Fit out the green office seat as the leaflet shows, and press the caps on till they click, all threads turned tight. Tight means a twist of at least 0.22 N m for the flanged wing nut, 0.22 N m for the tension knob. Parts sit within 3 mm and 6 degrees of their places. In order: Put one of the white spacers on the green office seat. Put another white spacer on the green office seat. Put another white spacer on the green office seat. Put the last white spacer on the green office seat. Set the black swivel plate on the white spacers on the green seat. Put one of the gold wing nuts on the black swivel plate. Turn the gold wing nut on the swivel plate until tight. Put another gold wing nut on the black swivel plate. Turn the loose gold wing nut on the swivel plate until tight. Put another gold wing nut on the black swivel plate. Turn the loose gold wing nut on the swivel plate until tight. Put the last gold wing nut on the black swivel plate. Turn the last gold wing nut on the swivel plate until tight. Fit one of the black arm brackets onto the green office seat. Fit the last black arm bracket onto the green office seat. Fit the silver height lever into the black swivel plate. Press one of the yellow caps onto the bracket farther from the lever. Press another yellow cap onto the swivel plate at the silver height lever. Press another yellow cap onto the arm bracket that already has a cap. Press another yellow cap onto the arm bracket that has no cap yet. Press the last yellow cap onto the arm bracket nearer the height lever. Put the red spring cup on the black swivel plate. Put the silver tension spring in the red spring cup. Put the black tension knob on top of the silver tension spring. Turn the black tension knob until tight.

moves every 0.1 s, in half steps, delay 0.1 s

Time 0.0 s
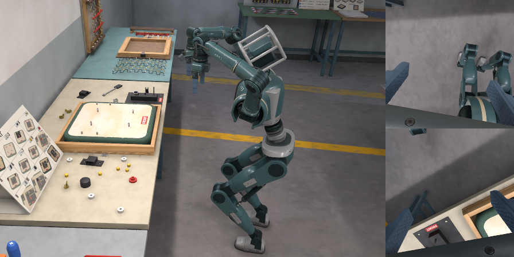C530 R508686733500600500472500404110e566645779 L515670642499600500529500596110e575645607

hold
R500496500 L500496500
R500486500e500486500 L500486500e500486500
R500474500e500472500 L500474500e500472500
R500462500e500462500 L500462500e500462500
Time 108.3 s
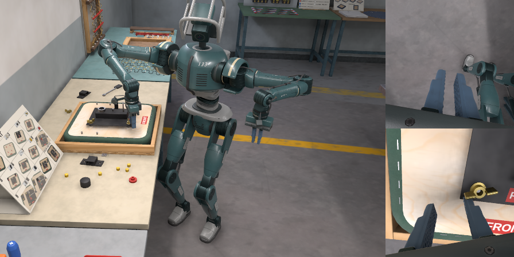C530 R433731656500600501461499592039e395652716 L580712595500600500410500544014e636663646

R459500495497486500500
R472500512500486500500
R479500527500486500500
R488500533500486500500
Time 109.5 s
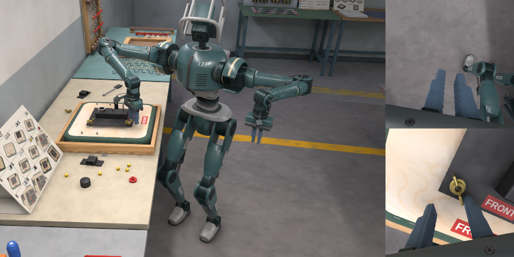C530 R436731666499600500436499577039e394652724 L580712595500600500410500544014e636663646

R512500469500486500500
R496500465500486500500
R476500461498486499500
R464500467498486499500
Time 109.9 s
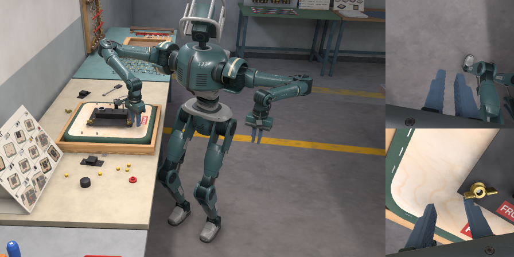C530 R437732660499600501428499569039e395652717 L580712595500600500410500544014e636663646

R465500480500486500500
R470500501500486500500
R470500515500486500500
R474500526499486502500
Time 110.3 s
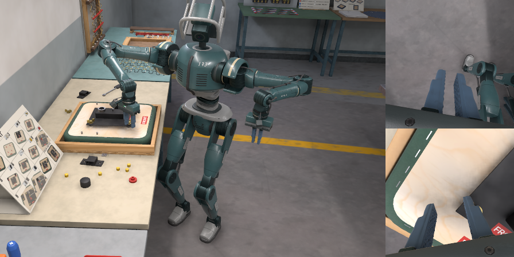C530 R430731657500600500420500560038e394653720 L580712595500600500410500544014e636663646

R482500532499486502500
R501500540500486500500e495498531
R521498547500486500500e496494529
R532500545502486501500
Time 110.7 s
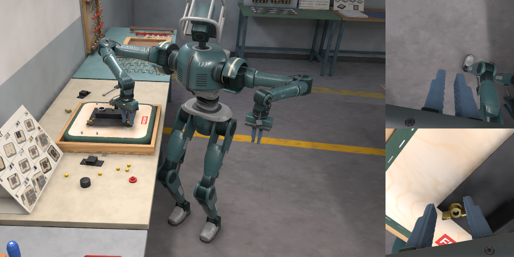C530 R428731664499600500415500553039e393654725 L580712595500600500410500544014e636663646

R534500532503486500500
R533500512501486498500
R535500496500486500500
R532500486500486500500
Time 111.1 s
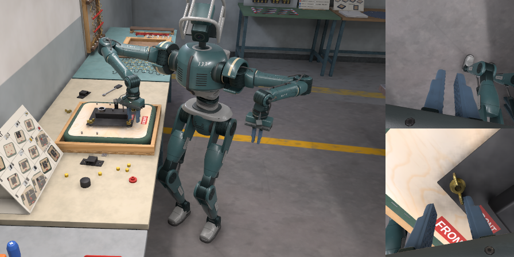C530 R436731669499600500409499542039e393653725 L580712595500600500410500544014e636662646

R523500477500486500500
R509500467500486500500
R494500454500486497500
R481500454500486497500
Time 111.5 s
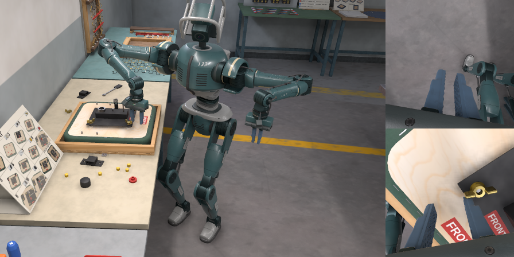C530 R439731662499600501405499533039e395653718 L580712595500600500410500544014e636662646

R473500469498486499500
R471500489499486502500
R466500503499486502500
R467500511499486502500e494494530
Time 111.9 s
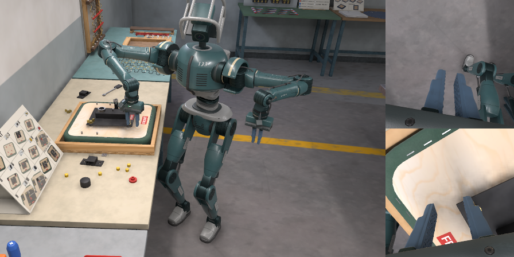C530 R434731659500600500403500524038e395653718 L580712595500600500410500544014e636662646

R473500520500486500500 Le498496499
R486498537500486500500
R497500552500486500500
R509500556502486501500
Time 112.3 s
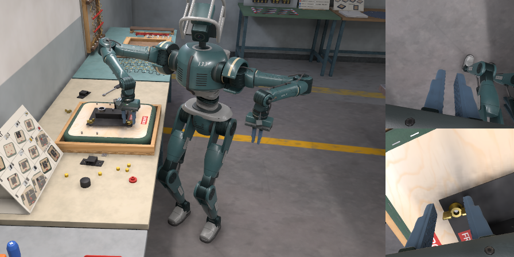C530 R429731664500600499401500513039e393653725 L580712595500600500410500544014e636662646

R519500543502488501500
R525500523500486500500
R533500509500486500500
R536500498500486500500
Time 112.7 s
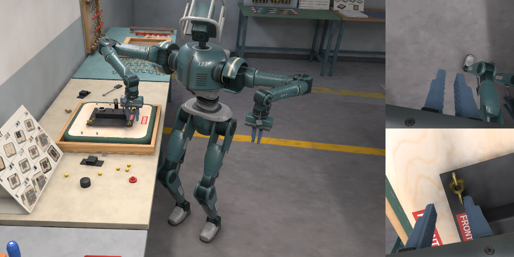C530 R433731672499600499400499503039e392654731 L580712595500600500410500544014e636662646

R531500490501486498500
R523500475501486498500
R512500455500486500500
R500500451500486500500
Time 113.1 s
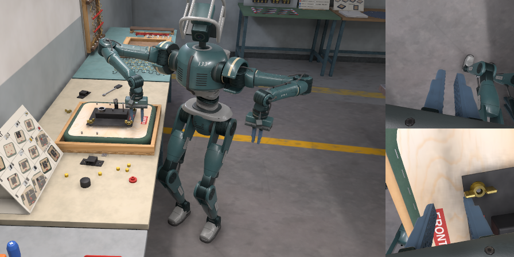C530 R439731667499600500400499491039e394653722 L580712595500600500410500544014e636662646

R491500461498486499500
R479500478498486499500
R467500488500486500500
R464500499499486502500
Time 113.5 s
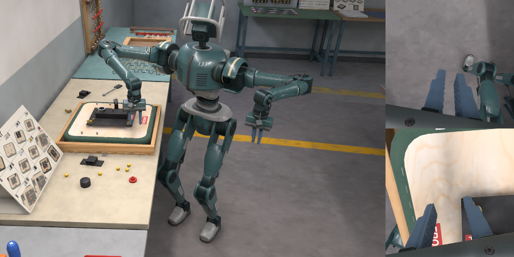C530 R435731661500600500402500481038e394654720 L580712595500600500410500544014e636662646

R467500508499486502500
R471500526500486500500
R476500547500486500500
R490500552500490500500
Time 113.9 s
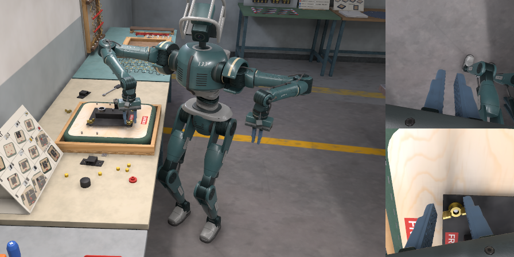C530 R429731666500600499404499470039e392655729 L580712595500600500410500544014e636662646

R509500543e497494535
R511500513e502494501
R494500474e504498473
R485500460e504498466
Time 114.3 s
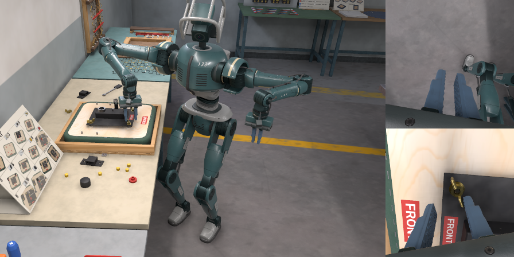C530 R430731670500600499405499469039e392654733 L580712595500600500410500544014e636662646

R490500476
hold
hold
hold
